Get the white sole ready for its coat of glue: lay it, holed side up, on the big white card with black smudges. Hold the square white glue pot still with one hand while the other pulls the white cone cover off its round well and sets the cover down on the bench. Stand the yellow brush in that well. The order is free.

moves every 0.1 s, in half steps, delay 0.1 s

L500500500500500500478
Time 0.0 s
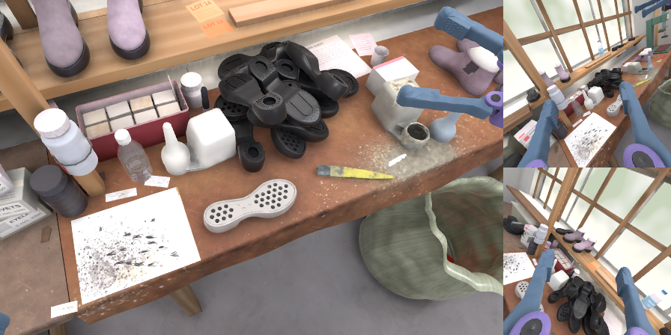C560 R552568329416507553549471582100e646629303 L452596258528507596595508471100e453667181

L506510511498504501500
L516528526495508504500
L527546542491514508500
L535560554486518509500
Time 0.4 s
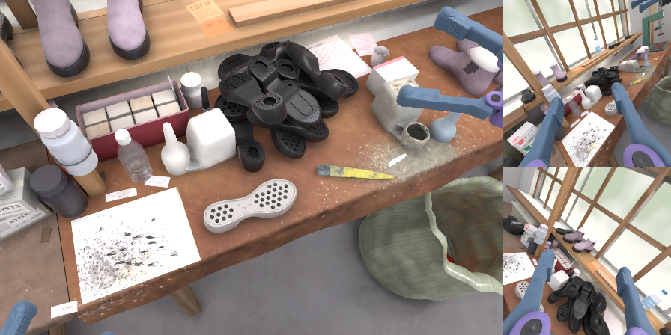C560 R552568329416507553549471582100e646629303 L455601262532510594594509467078e454668181

L538568562486520509500
L541570565488522510500
L541572565486522512500e500500526
L540572563485522510500e498498533
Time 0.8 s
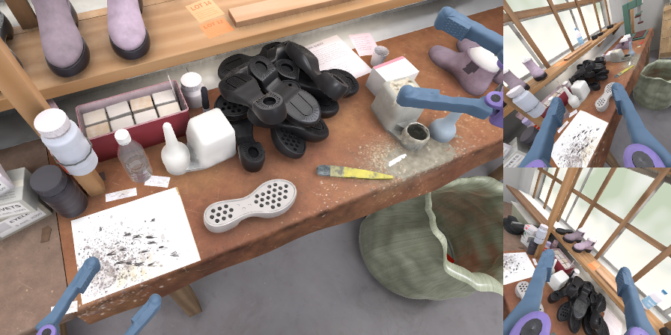C560 R552568329416507553549471582100e646629303 L464616276546522586586512451078e454669184

L540572563485522510500e497496537
L541572565485522510500e498492541
L541570565485522510500e499490545
L540570563486522512500e500490550
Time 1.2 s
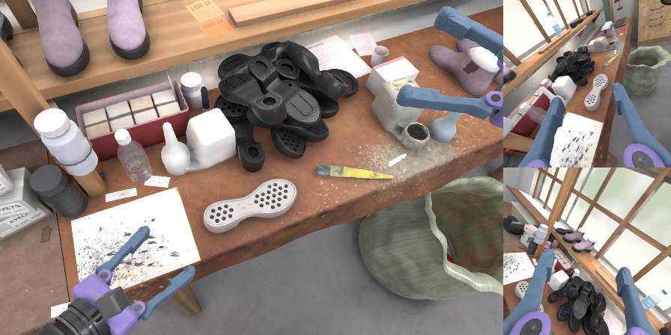C560 R552568329416507553549471582100e646629303 L473632290557535574576512436078e454668192

L540570563486522512500e502490556
L540570563486520512500e506488560
L538572565486520512500e508484563
L538572565485522510500e512482568
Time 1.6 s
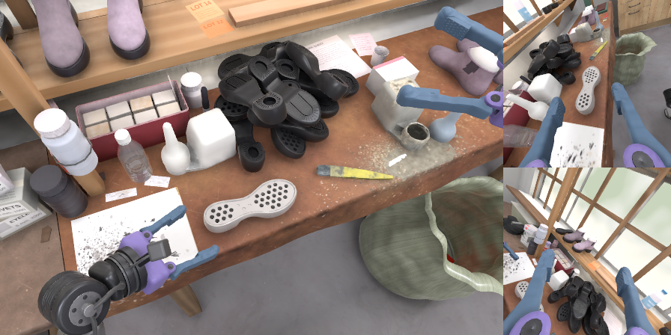C560 R552568329416507553549471582100e646629303 L482648305565547559563510423078e455665204

L538570565485522510500e518478571
L540570563486520512500
L540568563486520512500
L537566563486520512500
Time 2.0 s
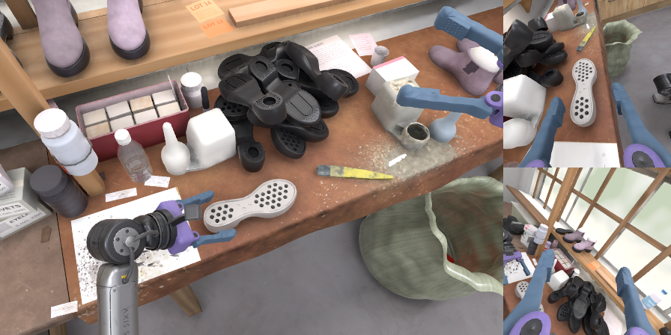C560 R552568329416507553549471582100e646629303 L490664319570558541548505412078e458661219

L529556551489516509500
L522540536492512506500
L512522521495506504500
L503508510
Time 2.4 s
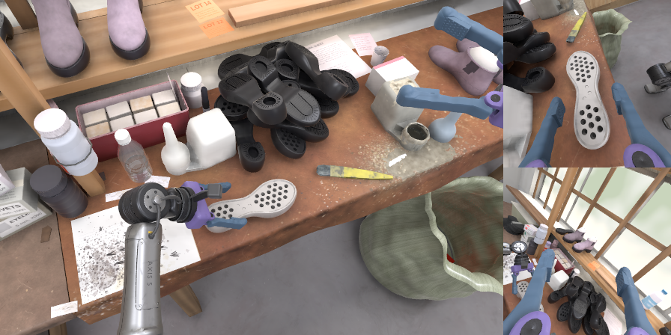C560 R552568329416507553549471582100e646629303 L497675329571565528537500407078e463653234

L500502503
hold
hold
L501502502
L509516505500502500500
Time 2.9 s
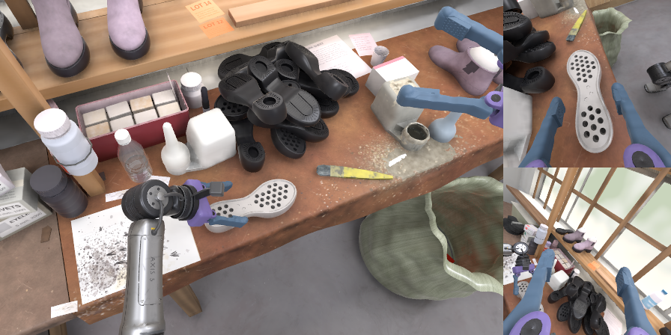C560 R552568329416507553549471582100e646629303 L497675329570565528537500407078e464652235

L519532507
L526542510
L526544510
L522538511
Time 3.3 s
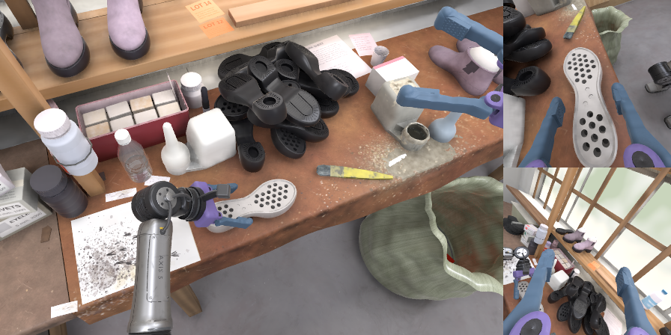C560 R552568329416507553549471582100e646629303 L500681331571565527536500407078e467652236

L516528507
L508514504
hold
L500500500
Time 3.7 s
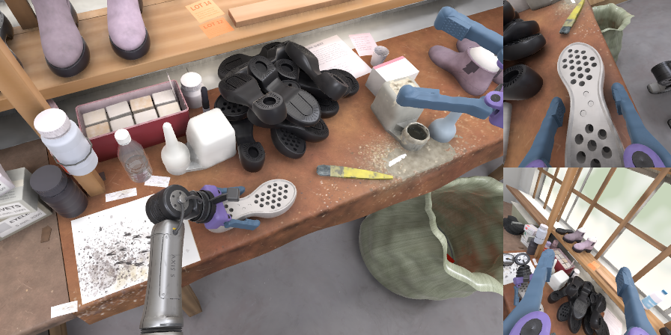C560 R552568329416507553549471582100e646629303 L504687333571565527536500407078e470653237

L500500500500498500460
L500500500500498500460
L500500500500500500460
L500500500500500500467
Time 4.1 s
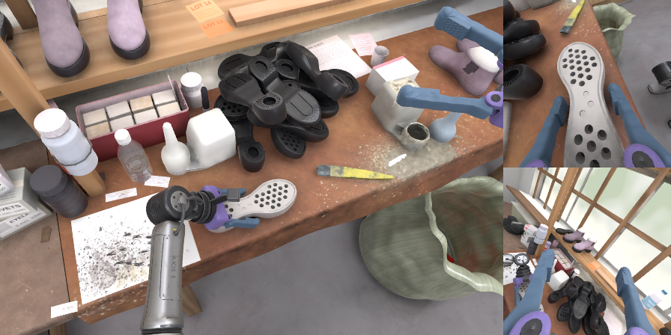C560 R552568329416507553549471582100e646629303 L504688333570565528537500407057e470653237

hold
hold
hold
hold
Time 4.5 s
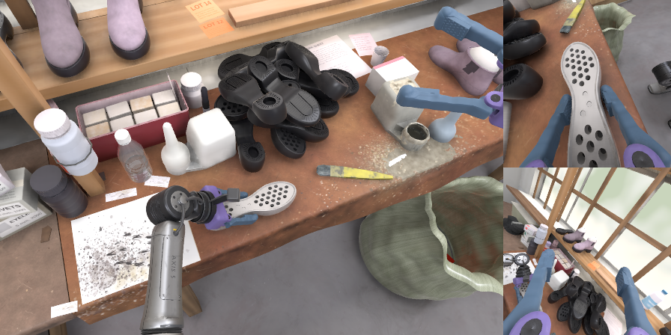C560 R552568329416507553549471582100e646629303 L504688333570565528537500407044e470653237

hold
hold
hold
L499478496e500502497
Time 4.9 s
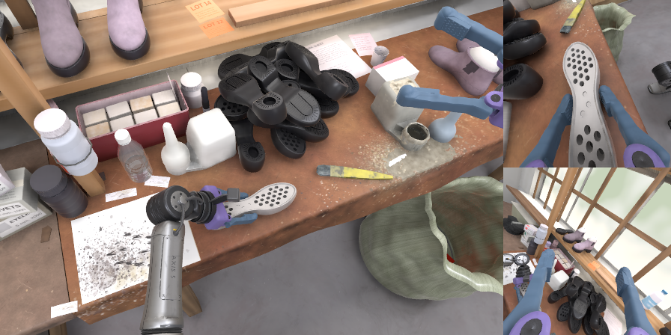C560 R552568329416507553549471582100e646629303 L504688333570565528537500407040e470653237

R497504500 L492454491e492502494
R487522503496504498500 L467448483e474500488
R472546507490510498500 L438456476500498500500e462498479
R456570510486516499500 L416472471500496500500e456498472
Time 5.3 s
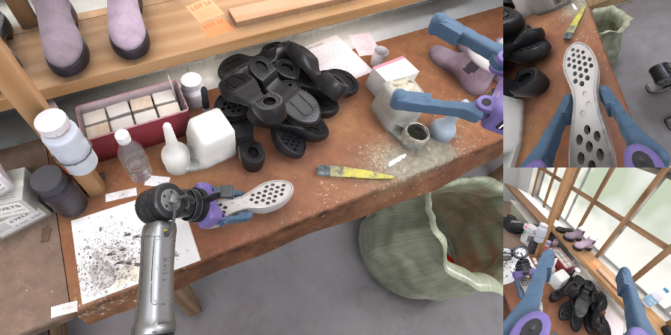C560 R550572330417509555551472581100e645630303 L499679330570566528537500407040e467654235

R449586511483520498500 L406486469500496500500e454496470
R446594511482520497500 L402496470499496498500e457494473
R445594512482520497500 L402498472499496498500
R446594514482520497500 L401502475500496500500
